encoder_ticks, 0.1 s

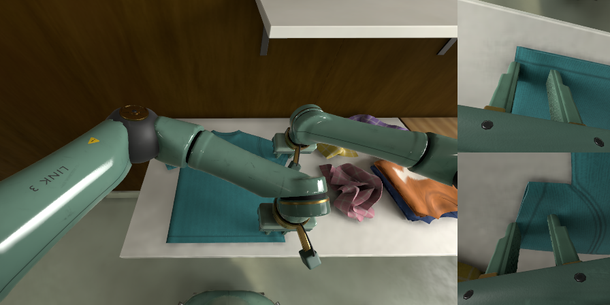R joints 78 41 -84 102 81 -90 91, 556 -185 776, 31 0 -95, 0 100 0, 32. L joints 91 -12 -106 96 -131 94 -97, 315 -120 774, 0 1 -100, 0 100 1, 32. Torso joints 238. Base. Head 0 52. Camera 184 0 1264, 62 0 -79, 0 -100 0
2938,2510,1091,3208,2964,1018,3086,32,3085,1913,841,3143,560,3113,944,32,238,0,0,2048,2049,2640

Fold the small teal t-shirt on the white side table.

2935,2509,1090,3205,2960,1023,3084,25,3083,1915,839,3143,559,3110,944,25,237,0,0,2048,2049,2640
